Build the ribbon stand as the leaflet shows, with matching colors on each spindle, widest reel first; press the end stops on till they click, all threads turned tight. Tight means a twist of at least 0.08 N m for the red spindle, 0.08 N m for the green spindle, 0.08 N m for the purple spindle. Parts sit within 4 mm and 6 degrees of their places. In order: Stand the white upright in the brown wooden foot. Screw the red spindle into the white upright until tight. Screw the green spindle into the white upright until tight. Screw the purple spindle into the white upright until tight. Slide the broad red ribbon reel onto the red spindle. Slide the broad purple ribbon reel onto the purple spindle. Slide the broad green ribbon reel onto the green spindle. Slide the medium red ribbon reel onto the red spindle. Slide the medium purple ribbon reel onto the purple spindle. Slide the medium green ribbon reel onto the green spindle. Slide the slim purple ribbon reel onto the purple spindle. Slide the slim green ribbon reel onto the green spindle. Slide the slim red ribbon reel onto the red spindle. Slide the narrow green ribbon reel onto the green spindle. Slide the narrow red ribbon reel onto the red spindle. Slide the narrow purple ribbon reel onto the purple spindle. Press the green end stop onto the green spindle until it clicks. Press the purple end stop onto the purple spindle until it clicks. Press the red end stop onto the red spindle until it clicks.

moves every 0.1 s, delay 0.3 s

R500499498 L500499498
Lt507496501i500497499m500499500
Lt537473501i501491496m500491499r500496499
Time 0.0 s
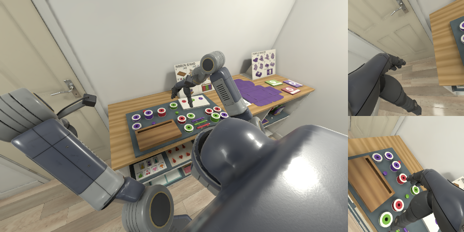C542 R508585372500600500424500565096t515488623i521606624m504606625r487607622l472604602e574588325 L417582305500600500576500435096t515512623i521394624m504394625r487393622l472396602e484584262 E451543

Lt557443487i503475486m500478495r498487495l497496497
Lt549419466i505470479m500462483r496472485l494491493
Lt509414454i504473478m500465480r496470480l490484486
Lt485441465i503485485m500479484l491484485
Lt479471484i501495495m500492492r499491492l495493493
Lt489492497i499500500m500500499l498498497
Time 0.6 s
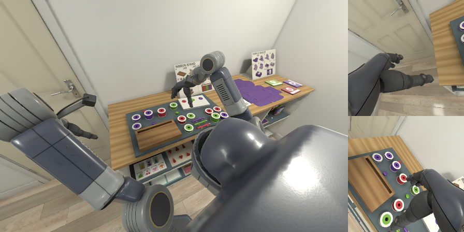C542 R508585372500600500424500565096t515488623i521606624m504606625r487607622l472604602e574588325 L417582305500600500576500435072t575458611i524372612m504369619r485378615l469393601e484583262 E451543

Lt495506506i493523517m500525516r500511509l499502501
Lt492521512i491557526m500575515r502552521l502523512
Lt483535510i493578518m502599479r505591498l510562506
Lt471543499i498561503m502571453r506583459l515574476
Lt473535495m503529460r505545450l511549456
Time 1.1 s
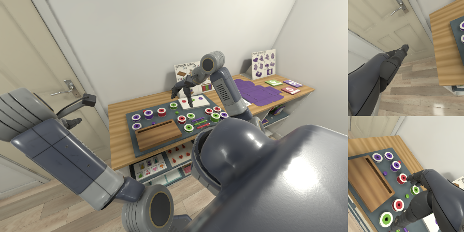C542 R508585372500600500424500565096t515488623i521606624m504606625r487607622l472604602e574588325 L417581305500600500576500435024t559400579i523368609m504355612r483360603l462383592e484583262 E451543

Lt482520494i501510497r502511470
Lt492509497m500502493l503500485
Lt492506497i500498500m500500495r500500495
Rt507504501i500503499m500501500 Lt493503496i499498501
Rt537527501i501509496m500509499r500504499 Lt495501498i499498500
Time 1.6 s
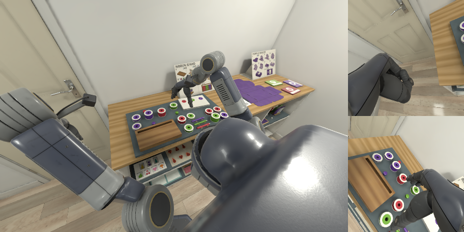C542 R508585372500600500424500565096t515488623i521606624m504606625r487607622l472604602e574588325 L417581305500600500576500435000t529451585i518455623m506457579r490460570l477462562e484583262 E451543

Rt557557487i503525486m500522495r499513495l497504497 Lt498500498i499498500
Rt549581466i505530479m500538483r497528485l494509493 Lt499499498i500498501
Rt509586453i504527478m500534480r496530480l490516486 Li500498501
Rt485559465i503515485m501521484l491516485 Lt500499498i500498501
Ri501505495m501508492r498509492l495507493
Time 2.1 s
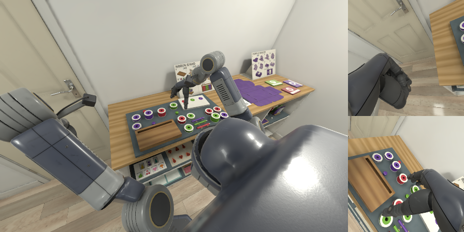C542 R508585372500600500424500565081t566527618i523622616m504624622r487616618l470606602e574588325 L417582305500600500576500435000t522457582i518454624m506456574r490460566l478461560e484583262 E451543

Rt488508497i499500500m500501499l498502497
Rt495494506i493477517m499479514r500489509l499499501
Rt492479512i491443526m499426519r502449521l502477512
Rt483465511i493423518m501400484r505410499l510438506
Rt471457500i498441504m503423455r506417459l515426476
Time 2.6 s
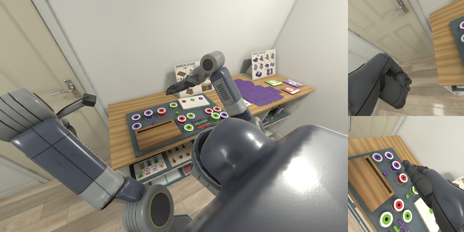C542 R508585372500600500424500565028t559601577i525637604m504651605r483643600l462618592e574588325 L417582305500600500576500435000t521456580i518453624m506456574r490460566l478461560e484583262 E451543

Rt474465493i500469497m502468456r506454447l511451456
Ri500491498l507484468
Rt492493495i500497499m500499494l503499488
Rt497498498i501496499l501500495
Rt498498500i501496499 B501498497
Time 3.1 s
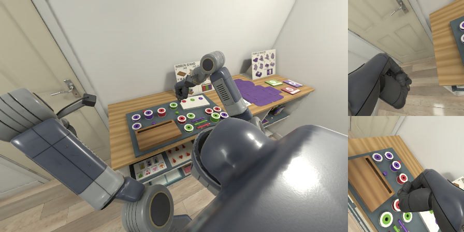C542 R508585372500600500424500565000t528550584i516554626m506544578r490540571l476539568e574588325 L417581305500600500576500435000t521456580i518453624m506456574r490460566l478461560e484583262 E451543

Rt498498499 B504493488
B507485475
B510477463
B513470453
B515465444
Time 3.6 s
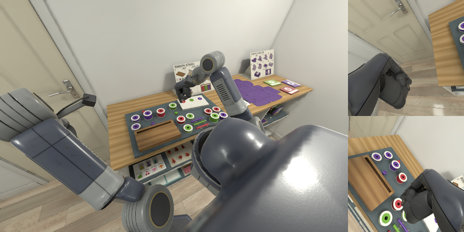C542 R508585372500600500424500564000t522545581i517549625m506543575r490540566l478538560e574588326 L417581305500600500576500435000t521456580i518453624m506456574r490460566l478461560e485584263 E451543

B516461437
L501499498 B518457431
B519454427
B519453425
B519453425
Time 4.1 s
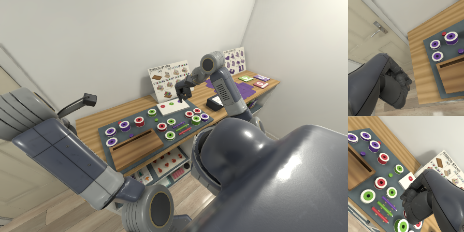C542 R508585372500600500424500565000t521544580i517548625m506543575r490540566l478538560e578588326 L418582305500600500576500435000t521456580i518453624m506456574r490460566l478461560e487583265 E451543

B518455427
B517458432
B516462438
B514466446
B512472456
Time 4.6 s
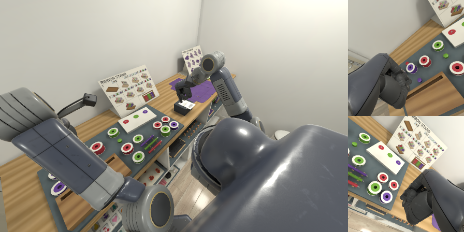C543 R508585372500600499424500565000t521544580i517548625m506543575r490540566l478538560e577588325 L418582305500600499576500435000t521456580i518453624m506456574r490460566l478461560e486583263 E451543

B509480467
B506487478
B503494490
hold
hold
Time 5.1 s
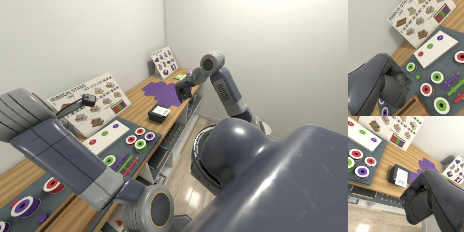C543 R508585371500600499424500565000t521544580i517548625m506543575r490540566l478538560e574587324 L417582304500600499576500435000t521456580i518453624m506456574r490460566l478461560e484583261 E451543

hold
hold
hold
hold
hold
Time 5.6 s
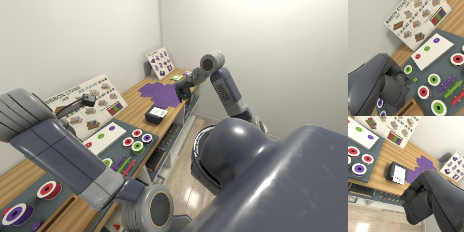C542 R508585372500600500424500564000t521544580i517548625m506543575r490540566l478538560e574588326 L417582305500600500576500435000t521456580i518453624m506456574r490460566l478461560e485584262 E451543

hold
E505500
E523501
E552502
E586504
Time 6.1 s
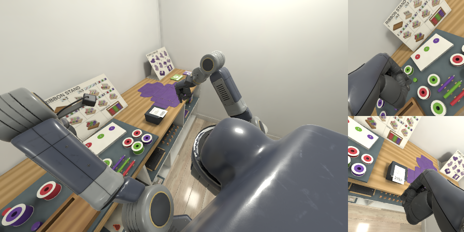C542 R508585372500600500424500565000t521544580i517548625m506543575r490540566l478538560e574588325 L417582305500600500576500435000t521456580i518453624m506456574r490460566l478461560e484584262 E451543

E615505
E634506
E641506
E636505
E619505
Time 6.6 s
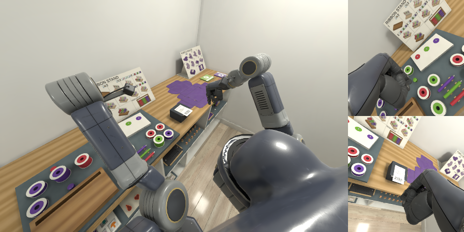C543 R552585362500600500448500585000t521544580i517548625m506543575r490540566l478538560e600587297 L445581327500600500552500415000t521456580i518453624m506456574r490460566l478461560e495583265 E469543

E591504
E555502
hold
hold
hold
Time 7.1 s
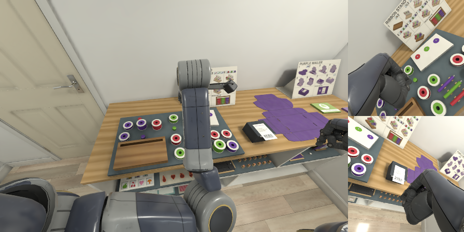C545 R625584297500600500515500599000t521544580i517548625m506543575r490540566l478538560e620587217 L521581339500600500485500401000t521456580i518453624m506456574r490460566l478461560e519583260 E509545

hold
hold
hold
R496504510502500501500 L501500512500497502500
R494510522503500501500 L503501526500494505500
R491515534504500501500 L505502540500491507500
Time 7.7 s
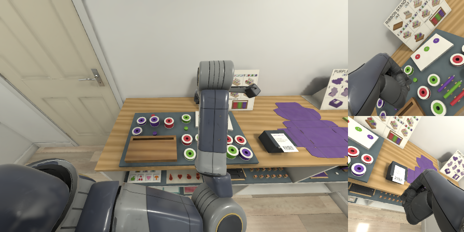C545 R631584286500600500524500597000t521544580i517548625m506543575r490540566l478538560e619587206 L531581337500600500476500403000t521456580i518453624m506456574r490460566l478461560e522583258 E514545

R489518541505501502500 L505504549500489508500
R488519544505501502500e500511522 L504505552501489508500
R487519544505501501500 L503505552504489508500
R487518544506502501500 L502505551506489507500e490486535
R487518545505503502500 L501506551508490506500
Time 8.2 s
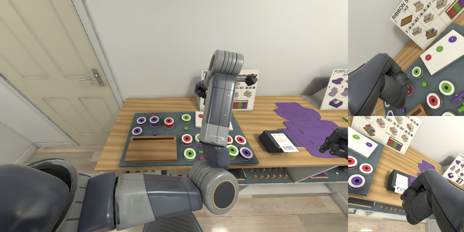C545 R627592302496600506525495597000t521544580i517548625m506543575r490540566l478538560e619592214 L533582356488599498491497400000t521456580i518453624m506456574r490460566l478461560e521579270 E514545

R487519545504503502500 L499508551510491506500
R487519546504504502500 L496511550513492505500
R487519546504504502500e495506528 L493513546516493504500
R487519545504505502500e495504528 L491515540517495503500
R487519544504506503500e493505530 L490516532519498501500
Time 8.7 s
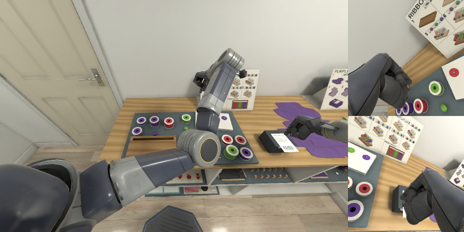C545 R620603328493599514529488595000t521544580i517548625m506543575r490540566l478538560e618597228 L533586385474596507510510401000t521456580i518453624m506456574r490460566l478461560e515571291 E514545

R487519545504506503500e491505532 L488516525520501499500
R487520545504506503500e489503533 L487516518519502498500
R487520545503507504500e488501533 L486517513519503498500
R487520544503508505500e486500534 L486518508518505497500
R487521544503509506500e484499535 L486518505518506496500
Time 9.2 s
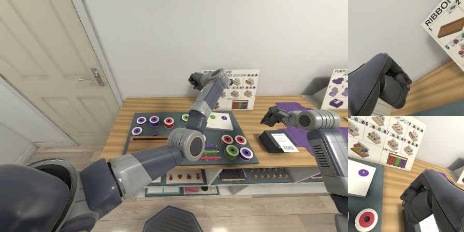C545 R613614354489597521539485591000t521544580i517548625m506543575r490540566l478538560e614599245 L528594406470588536515542410000t521456580i518453624m506456574r490460566l478461560e507579298 E514545

R487522544503509507500e482497536 L485518502517507496500
R488521544503510507500e480494537 L485520499516508495500
R489520542503510508500 L486520496515509494500
R489519538502510508500 L487522494514510493500
R491514528502508506500 L488524491512512492500
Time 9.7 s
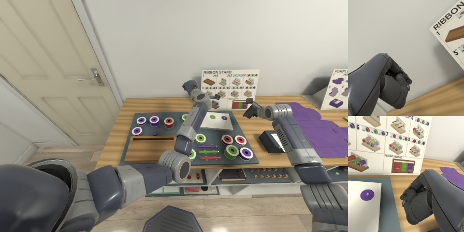C545 R606627379481594527554487583000t521544580i517548625m506543575r490540566l478538560e606599263 L521604411481573566510568428000t521456580i518453624m506456574r490460566l478461560e499603291 E514545

R494509519502506504500 L490525489509513491500
R498504509 L494525488503514490500
L499525488498514490500
L504521491494511492500e496505491
L506516494492508494500e507499494
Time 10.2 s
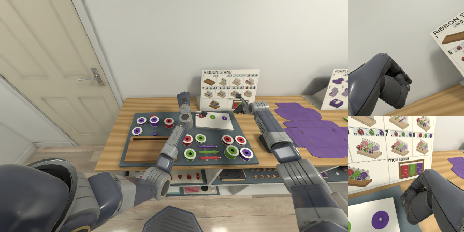C545 R602635396475591532566492575000t521544580i517548625m506543575r490540566l478538560e595594279 L517619406510558581507581441000t521456580i518453624m506456574r490460566l478461560e479624280 E514545

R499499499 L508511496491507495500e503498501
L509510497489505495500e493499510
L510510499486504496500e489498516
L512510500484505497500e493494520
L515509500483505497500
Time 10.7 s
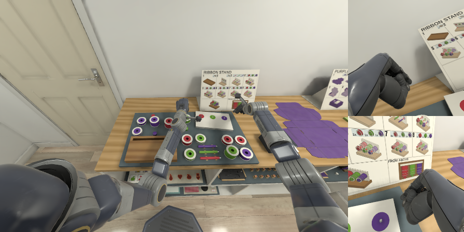C545 R602635396475591533566492575000t521544580i517548625m506543575r490540566l478538560e595595280 L522628403530567568506570429000t521456580i518453624m506456574r490460566l478461560e476625279 E514545

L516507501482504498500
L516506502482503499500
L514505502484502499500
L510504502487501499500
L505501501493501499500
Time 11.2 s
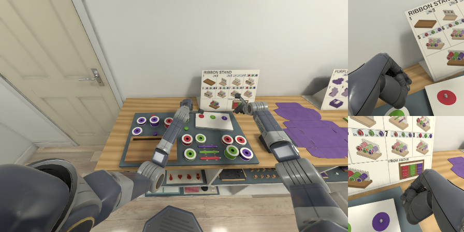C545 R602635396475591533566491575000t521544580i517548625m506543575r490540566l478538560e595595280 L531634403538583541503543410000t521456580i518453624m506456574r490460566l478461560e477620290 E514545

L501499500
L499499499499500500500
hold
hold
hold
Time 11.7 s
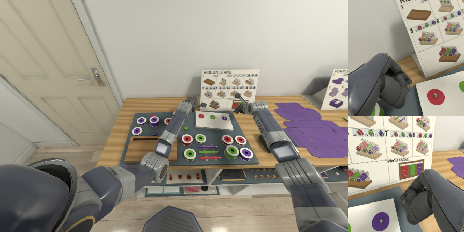C545 R602635396475591533566491575000t521544580i517548625m506543575r490540566l478538560e595595279 L534635404539587530502532405000t521456580i518453624m506456574r490460566l478461560e479616294 E514545

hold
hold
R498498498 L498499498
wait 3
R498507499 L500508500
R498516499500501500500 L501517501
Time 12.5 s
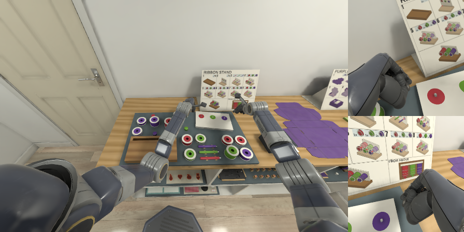C545 R601635395475591533566492574000t521544580i517548625m506543575r490540566l478538560e595595279 L534635403539587530502531405000t521456580i518453624m506456574r490460566l478461560e479616294 E514545

R498520499 L500520501
R497519499 L500519500
R498516498 L500516498
R498512499 L500513498
R497508499 L500508499
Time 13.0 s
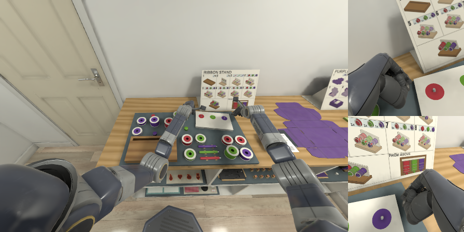C545 R601643395475591533567492574000t521544580i517548625m506543575r490540566l478538560e592597279 L534644404539587530502531405000t521456580i518453624m506456574r490460566l478461560e479616294 E514545

R497505499 L500505499
R495501499 L503501499
R493499499 L506500498
R492499499 L507498498
R491499500 L508498497
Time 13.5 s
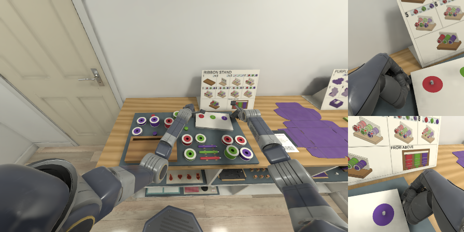C545 R600648396475591533567492574000t521544580i517548625m506543575r490540566l478538560e591598280 L535648404539587530502531405000t521456580i518453624m506456574r490460566l478461560e479616293 E514545

R490499501i500497499 L509499497
R489498501 L509497497
R490489501 L508487496
R491478500i501493498e506493501 L507476495i500503499
R490469497i502490497 L506468493
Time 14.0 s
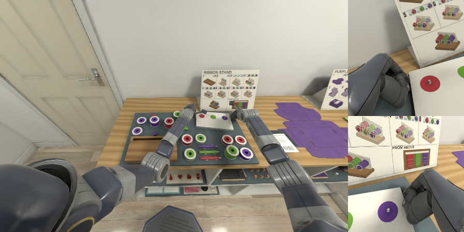C545 R599648396476591533567491573000t521544580i516555626m506543575r490540566l478538560e591599280 L537648404538588530503531405000t521456580i517450625m506456574r490460566l478461560e480615294 E514545

R490466493i502488497 L505465489i501505499
R490465490i502485496 L505465486
R490467487i503484496 L504467484i501505498
R489469485i503483495 L504469481
R488471483i503483495 L504470479i500503499
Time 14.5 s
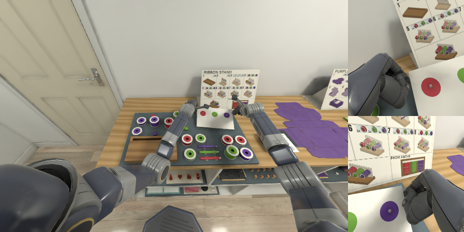C545 R598633392476591533568491573000t521544580i515559627m506543575r490540566l478538560e596597277 L536634400538587530503531405000t521456580i517450625m506456574r490460566l478461560e481616292 E514545

R488473480i503482494e510499490 L504472476i500502500
R487474478i503482494e510499490 L504474474
R487472481i503482493e508497493 L504473476i501507498
R487470484i503482493 L506469479i501508497
R486469486 L507468480
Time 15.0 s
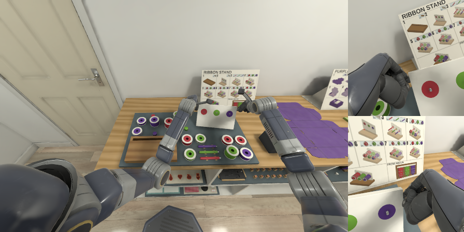C545 R597619382477591533568491573000t521544580i517551625m506543575r490540566l478538560e602598270 L535619390538588530503532405000t521456580i517449626m506456574r490460566l478461560e481618288 E514545

R484470487i498487494 L509469480
R485473488i501487494 L508472482i502512496
R486479491 L508477484i502511496
R487488496i502487494 L509487489
R487495499i503488494
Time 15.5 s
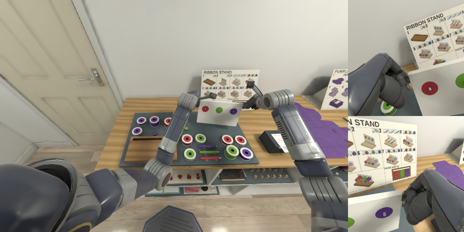C545 R597605374477591533568491573000t521544580i518545624m506543575r490540566l478538560e606595268 L533606383537588531504532405000t521456580i517449625m506456574r490460566l478461560e482618288 E514545

Ri502488495 L509497495i501506498
hold
Ri503484493 Li501506498 B499501500
Li501505498 B494506500
Ri502484493 B484514501
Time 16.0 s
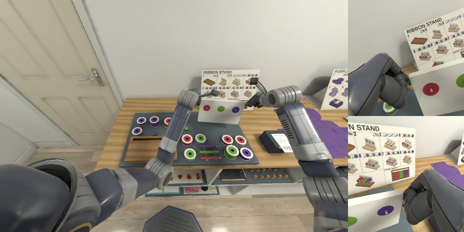C545 R596601372476591533568491573000t521544580i518551625m506543575r490540566l478538560e607594267 L533602381537588530503531405000t521456580i518454624m506456574r490460566l478461560e484617289 E514545

B473524502
B465532503
Ri504482492 B460537503
Ri504481492 Li501504499 B458538503
B461536503
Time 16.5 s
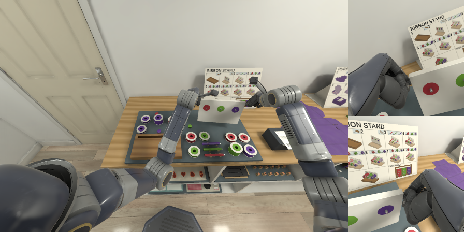C545 R595602371476591533568492573000t521544580i517551626m506543575r490540566l478538560e607594268 L532602380537588530503531405000t521456580i518455624m506456574r490460566l478461560e484617289 E514545

Ri504481492 Li501503499 B467530502
Li501504499 B476522501
Ri504481491 B486512501
Ri504483492
hold
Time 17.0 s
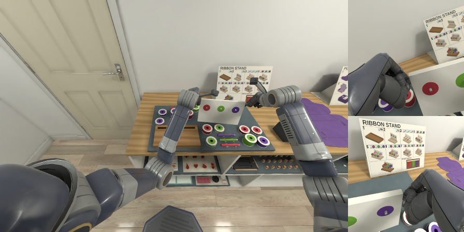C545 R597601373477591533568491573000t521544580i517547624m506543575r490540566l478538560e608594268 L534601381538587530503531405000t521456580i517451625m506456574r490460566l478461560e485617290 E514545

Li501504499
hold
hold
Ri504484493
hold
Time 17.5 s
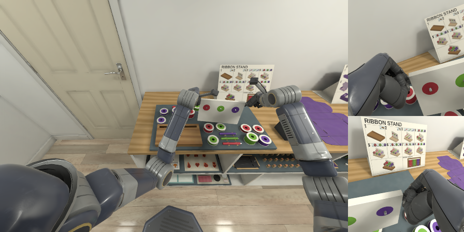C545 R596602372476591533568492573000t521544580i517547624m506543575r490540566l478538560e606594267 L533602381537588530503531405000t521456580i517451625m506456574r490460566l478461560e483616289 E514545

Li501508497
Ri503485493
Li502509497
R483498501 L504497493
R474497500500497501500i503485493 L495497492501501499500
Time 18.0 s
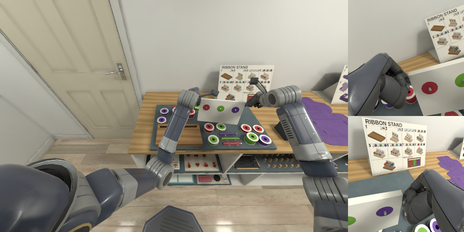C545 R596601372476591533568491573000t521544580i517546624m506543575r490540566l478538560e607594267 L533602381537588530504531405000t521456580i517450625m506456574r490460566l478461560e484617289 E514545

R464498500500495501500 L485497491i501508497
R456498500501495501500 L476498489500500499500
R450497499501495501500 L470497488500499499500
R445496499500494501500e489498515 L466497487500499499500
R443497499500494501500e488497516 L464497486500499499500
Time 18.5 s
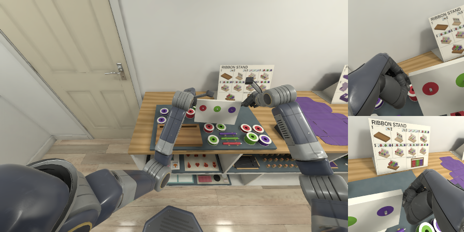C545 R589601372475591532566492574000t521544580i517549625m506543575r490540566l478538560e605594269 L526602379537588531505532405000t521456580i517453624m506456574r490460566l478461560e481618288 E514545

R443497499500494501500i504483492e485498517 L464497487500498499500
R443497498500494501500e483498518 L464497487500498499500
R443497497500494501500i504482492e483497519 L464497487500499499500
R443497497500494501500e482496519 L464498487500499499500
R444497497500494501500e480496519 L465498488500499499500
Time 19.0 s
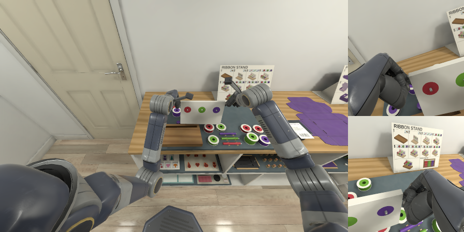C545 R564600371473591531561491579000t521544580i517549625m506543575r490540566l478538560e599594276 L500601374534588534513532406000t521456580i517452624m506456574r490460566l478461560e472625283 E514545

R447500497501494501500i504481491e480497517 L468500489500499499500
R453504497501495501500 L474503490500499499500
R462507497500496501500i504481491 L484507492
R473511497500496501500i504481491 L494510494
R481511497i505481491 L503509496500502499500
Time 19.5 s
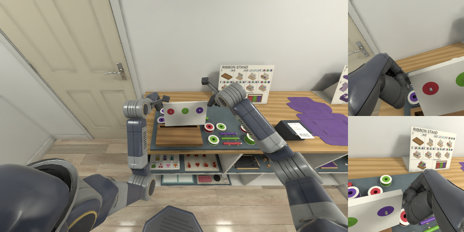C545 R543599371472591529556491582000t521544580i517549625m506543575r490540566l478538560e592593283 L479601369532588536518532407000t521456580i517452624m506456574r490460566l478461560e467628280 E514545

L508504497
L510499498501502499500
Li501506497
hold
R489502495500498501500 L510501498500503499500
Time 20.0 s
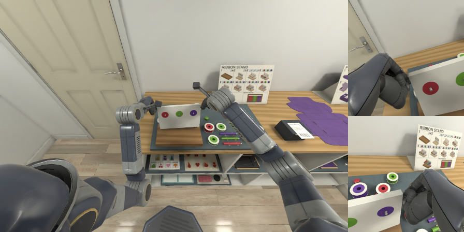C545 R537604370471591529555491583000t521544580i517548625m506543575r490540566l478538560e588595284 L473606368532588537520532407000t521456580i517452625m506456574r490460566l478461560e463630276 E514545

R489508492500500501500 L510508498500506499500i501504499
R488511491500502502500 L510511499i501503499
R488510493 L510508499501505499500i501506498
R489506497 L510504498i502511496
L510502498
